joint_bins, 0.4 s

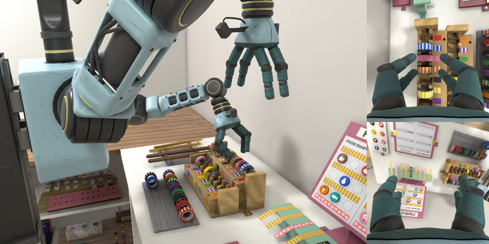R joints -11 133 36 104 -44 95 125, 393 -268 416, 0 0 -100, 0 100 0, 112, tips 19 -66 131, 19 66 131, -19 66 131, -19 -66 131. L joints 55 12 -46 76 67 -87 32, 542 -26 147, 2 -51 -86, -97 20 -14, 44, tips 19 30 131, 19 -30 131, -19 -30 131, -19 30 131. Torso joints 709. Base. Camera -15 -735 532, 44 85 -30, 88 -47 -3

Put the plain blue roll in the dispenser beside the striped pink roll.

128 128 128 128 128 127 128 255 128 128 128 128 128 128 128 128 128 128 128 128 90 175 140 218 138 116 167 100 128 128 128 128 128 128 128 128 128 128 128 128 129 128 128 128
